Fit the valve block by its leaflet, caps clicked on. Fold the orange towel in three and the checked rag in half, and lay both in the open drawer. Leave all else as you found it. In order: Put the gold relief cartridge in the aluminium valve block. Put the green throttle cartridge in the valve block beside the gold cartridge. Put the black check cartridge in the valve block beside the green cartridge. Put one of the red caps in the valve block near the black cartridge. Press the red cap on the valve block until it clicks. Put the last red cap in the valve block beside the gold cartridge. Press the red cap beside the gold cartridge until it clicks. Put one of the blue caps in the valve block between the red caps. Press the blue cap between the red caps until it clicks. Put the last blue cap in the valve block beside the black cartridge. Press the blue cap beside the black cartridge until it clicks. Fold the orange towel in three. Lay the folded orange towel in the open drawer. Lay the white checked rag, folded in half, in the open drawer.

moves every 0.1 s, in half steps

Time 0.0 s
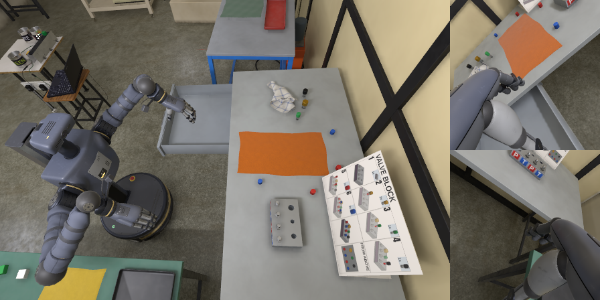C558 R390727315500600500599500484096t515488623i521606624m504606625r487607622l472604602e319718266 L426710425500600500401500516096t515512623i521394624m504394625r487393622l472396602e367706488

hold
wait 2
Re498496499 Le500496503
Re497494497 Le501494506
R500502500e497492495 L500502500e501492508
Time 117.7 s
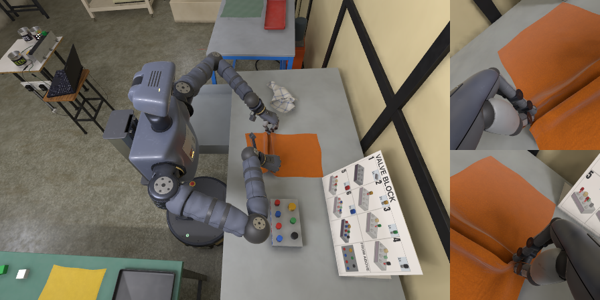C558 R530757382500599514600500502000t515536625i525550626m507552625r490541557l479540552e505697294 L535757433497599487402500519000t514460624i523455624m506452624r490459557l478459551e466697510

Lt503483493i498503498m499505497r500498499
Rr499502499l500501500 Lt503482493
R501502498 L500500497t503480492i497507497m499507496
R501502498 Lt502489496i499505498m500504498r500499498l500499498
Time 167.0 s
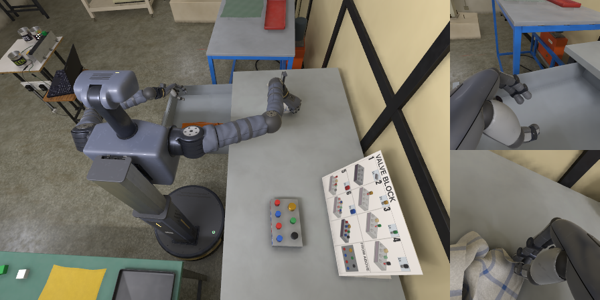C558 R571760473506599512592500460000t515536626i525549625m507550626r490540566l479539560e527693400 L409755511567574497486509401040t514481624i524426626m506425625r490460566l478461560e302719451

Rt501514496i498494498m499494497r500500499l500500499
Rt502521492i496490496m499489495r500500497l500500497
Rt503526489i495488495m498487493
Rr500500497l501500497
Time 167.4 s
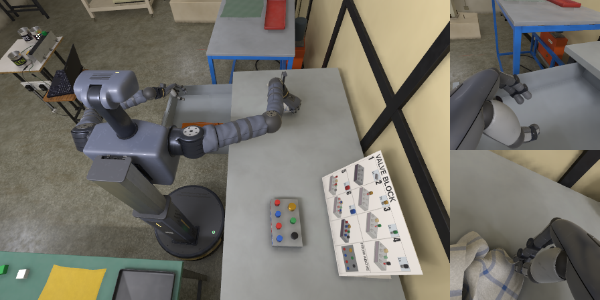C558 R571760473506599512592500460000t515539625i523547625m508549626r490540564l479539557e527693400 L409755511567574497486509401040t514481624i524426626m506425625r490460566l478461560e302719451

Rr500500497l501500498
Rr500500497l501500498
Rr500500497l500500498
Rr500500497l500500498
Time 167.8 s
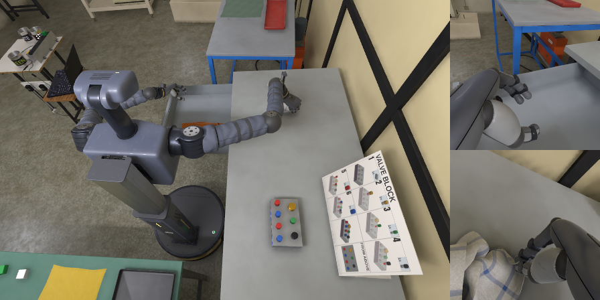C558 R571760473506599512592500460000t514539625i521548625m508548626r490540561l479540555e527693400 L409755511567574497486509401040t514481624i524426626m506425625r490460566l478461560e302719451

Rl500500498
Rr500501498l500501498
R501500498
Rr499501498l500501499
Rr499501499l500501499
hold
Rr500502499l500501499
hold
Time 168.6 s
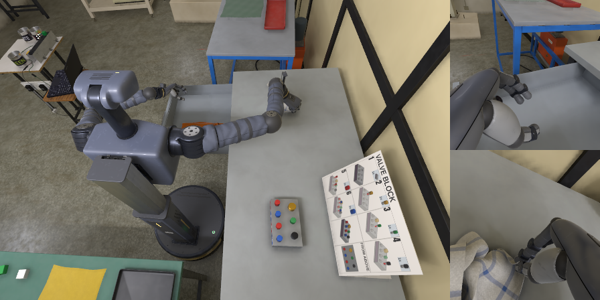C558 R571760473506599512592500460000t514539625i521548625m508548626r490541557l478541551e527693400 L409755511567574497486509401040t514481624i524426626m506425625r490460566l478461560e302719451

R500480500
R500448500
R498422499
R498414499
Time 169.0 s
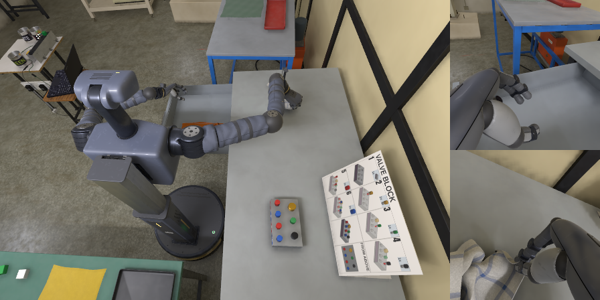C558 R571753473506599512592500460000t514539625i521548625m508548626r490543556l478542551e528690398 L409755511567574497486509401040t514481624i524426626m506425625r490460566l478461560e302719451

R500410500501496498500
R500406500501492496500
R500402500501490496500
R500400500501488496500e506470487
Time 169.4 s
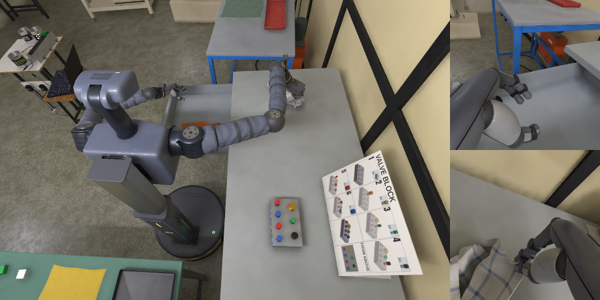C558 R571730473507599513593498464000t514539625i521548625m508548626r490543556l478542551e530686395 L409755511567574497486509401040t514481624i524426626m506425625r490460566l478461560e302719451

R500400500501488496500
R498402499503488497500
R497402500503488497500i499489495
R500402500502490494500
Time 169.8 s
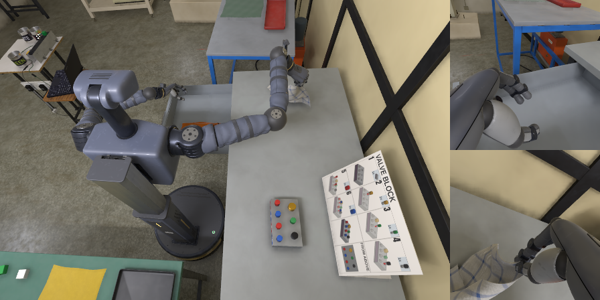C558 R571708473509598516596496473000t514539625i522547625m508548626r490543556l478542551e530680394 L409755511567574497486509401040t514481624i524426626m506425625r490460566l478461560e302719451

R500400500502490494500
R499400502501488496500i496491496
R499400502501488496500e493468515
R500402500501490496500e491464514
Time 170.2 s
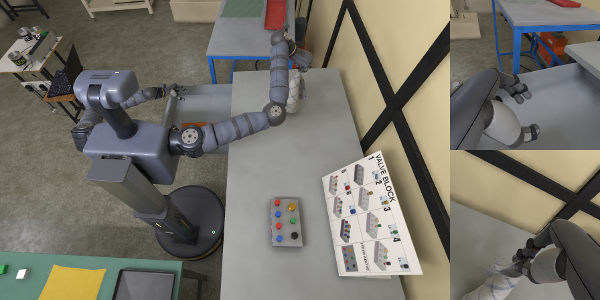C558 R571687473511598518598493481000t515540625i524546624m508549626r490543556l478542551e529675396 L409755511567574497486509401040t514481624i524426626m506425625r490460566l478461560e302719451

R498424499501492496500
R498464499
R500492500
hold
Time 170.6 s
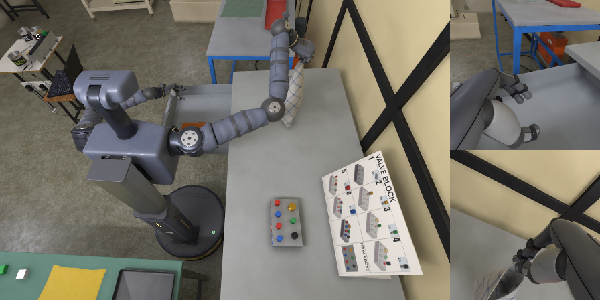C558 R571677473512598518598491485000t514540625i524546624m508549626r490543556l478542551e528671398 L409755511567574497486509401040t514481624i524426626m506425625r490460566l478461560e302719451

hold
hold
R498500499
hold
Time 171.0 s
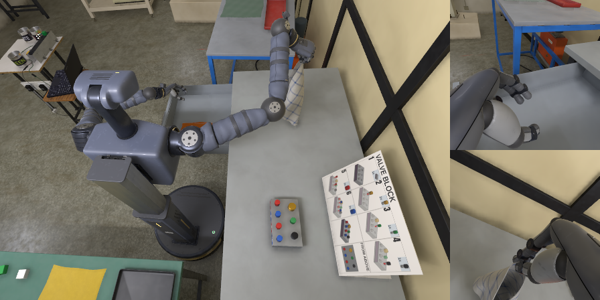C558 R571677473512598519598491484000t514540625i524546624m508549626r490543556l478542551e528671398 L409755511567574497486509401040t514481624i524426626m506425625r490460566l478461560e302719451

hold
hold
hold
hold
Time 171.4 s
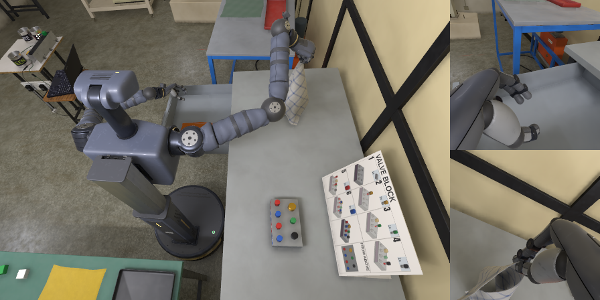C558 R571677473512598519598491484000t514540625i524546624m508549626r490543556l478542551e528671398 L409755511567574497486509401040t514481624i524426626m506425625r490460566l478461560e302719451

hold
hold
hold
hold
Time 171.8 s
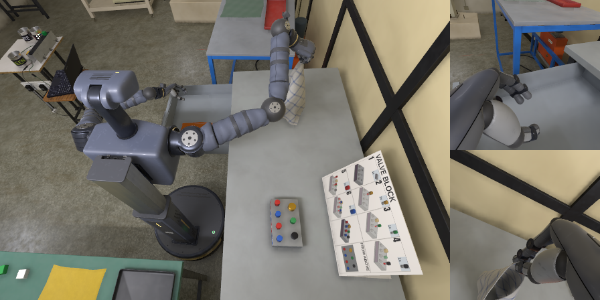C558 R571677473512598519598491484000t514540625i524546624m508549626r490543556l478542551e528671398 L409755511567574497486509401040t514481624i524426626m506425625r490460566l478461560e302719451

hold
hold
hold
hold
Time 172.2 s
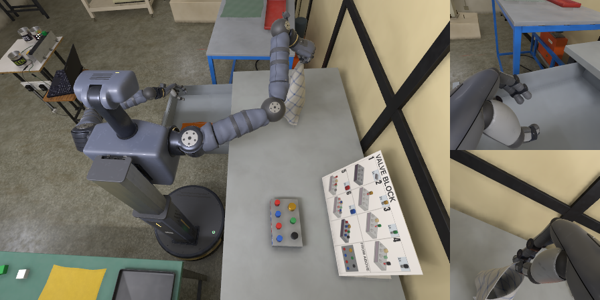C558 R571677473512598519598491484000t514540625i524546624m508549626r490543556l478542551e528671398 L409755511567574497486509401040t514481624i524426626m506425625r490460566l478461560e302719451

hold
hold
hold
hold
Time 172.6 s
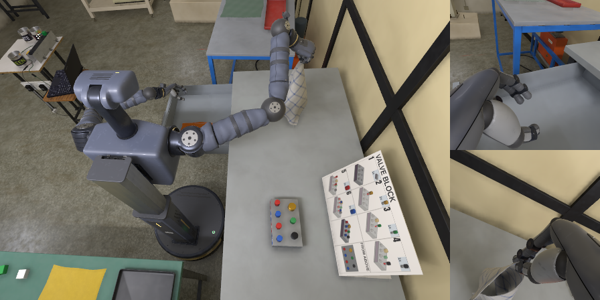C558 R571677473512598519598491484000t514540625i524546624m508549626r490543556l478542551e528671398 L409755511567574497486509401040t514481624i524426626m506425625r490460566l478461560e302719451

hold
hold
hold
hold
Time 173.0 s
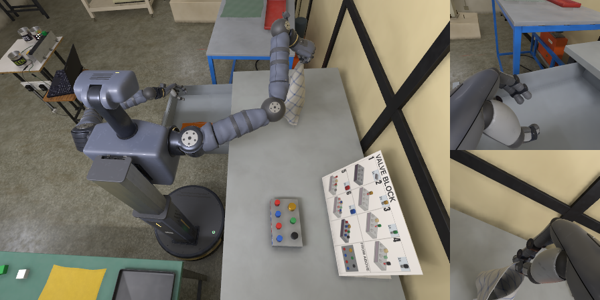C558 R571677473512598519598491484000t514540625i524546624m508549626r490543556l478542551e528671398 L409755511567574497486509401040t514481624i524426626m506425625r490460566l478461560e302719451

hold
hold
hold
hold
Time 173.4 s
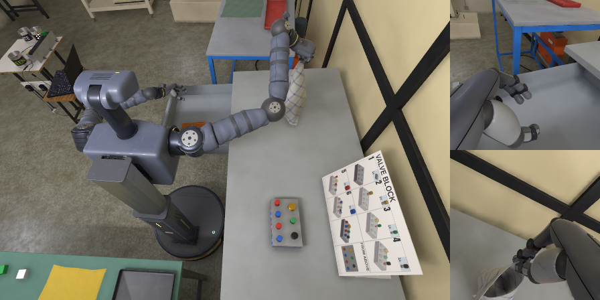C558 R571677473512598519598491484000t514540625i524546624m508549626r490543556l478542551e528671398 L409755511567574497486509401040t514481624i524426626m506425625r490460566l478461560e302719451

hold
hold
R493496502
R463478514503494497500
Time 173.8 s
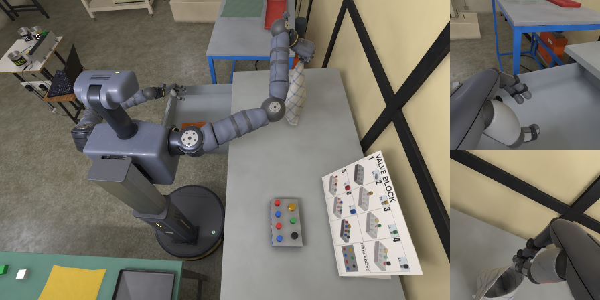C558 R571677473512598519598491484000t514540625i524546624m508549626r490543556l478542551e528671398 L409755511567574497486509401040t514481624i524426626m506425625r490460566l478461560e302719451

R427458526502490494500
R409448532502488491500
R405448533502488491500
R407454535501488493500e482474532
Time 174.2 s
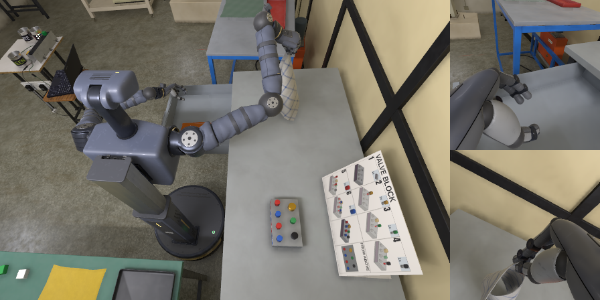C558 R553667479516596522599485492000t514540625i524545624m508548626r490543556l478542551e526668403 L409755511567574497486509401040t514481624i524426626m506425625r490460566l478461560e302719451

R407460535502488494500e480468530
R407466535502488494500e477458528
R403472537501486496500e475450521
R400478537501484498500e474456522
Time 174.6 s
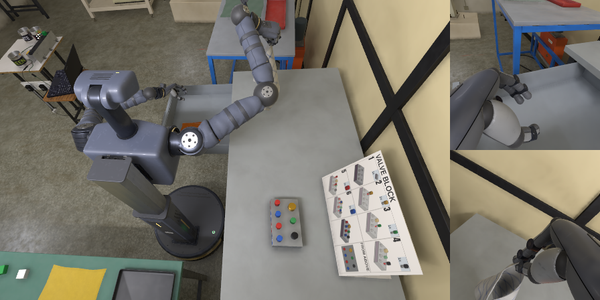C558 R533659487518595524598481501000t514540625i524545624m508548626r490543556l478542551e521659409 L409755511567574497486509401040t514481624i524426626m506425625r490460566l478461560e302719451

R400484537502482501500e473466527
R400492537500482503500e471472533
R401494538500482503500e467464527
R401498538500482503500e464454522
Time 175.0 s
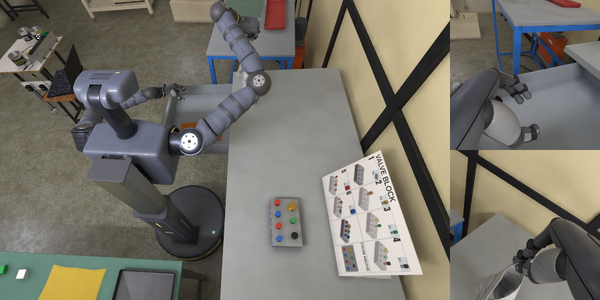C558 R511657496514595527597482514000t514540625i523545624m508549626r490543556l478542551e514652415 L409755511567574497486509401040t514481624i524426626m506425625r490460566l478461560e302719451

R400498537500484503500e459450518
R398498536500484503500e452446518
R400500537502482501500e449448518
R403502537502482501500e451464525
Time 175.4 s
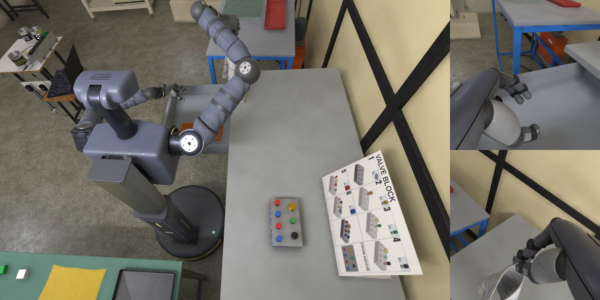C558 R489657504510595529595483526000t514540625i523545624m508549626r490543556l478542551e504640420 L409755511567574497486509401040t514481624i524426626m506425625r490460566l478461560e302719451

R403508537502482504500e454482534
R406522536502480504500e461498538
R410538534500480503500e467508537
R422558529493486502500e464514540
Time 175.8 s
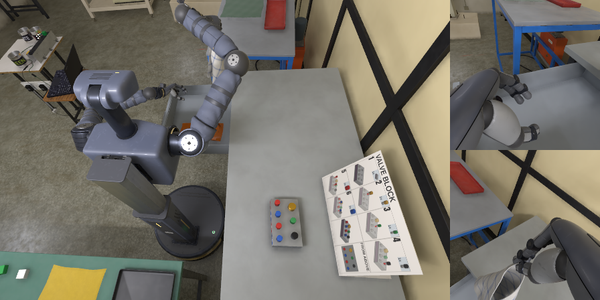C558 R471660511504595530591484537000t513540625i523545624m508549626r490543556l478542551e495639427 L409755511567574497486509401040t514481624i524426626m506425625r490460566l478461560e302719451

R434574526487494503500
R452590520485498503500
R469600513483498502500
R481604508483500502500e490538528
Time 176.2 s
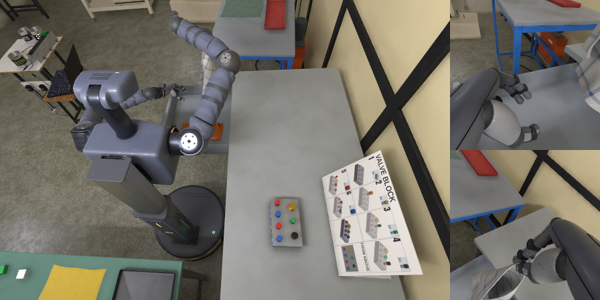C558 R457681516502598519590490543000t513540625i524545624m508549626r490543556l478542551e489645436 L409755511567574497486509401040t514481624i524426626m506425625r490460566l478461560e302719451

R488604505485500503500e490536525
R488604505486500501500
R486598504486500501500
R492562504492500501500
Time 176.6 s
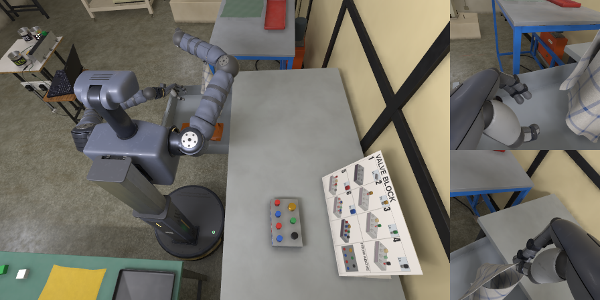C558 R454703516500600508590496544000t513540625i524545624m508549626r490543556l478542551e486654442 L409755511567574497486509401040t514481624i524426626m506425625r490460566l478461560e302719451

R497520500
hold
hold
hold
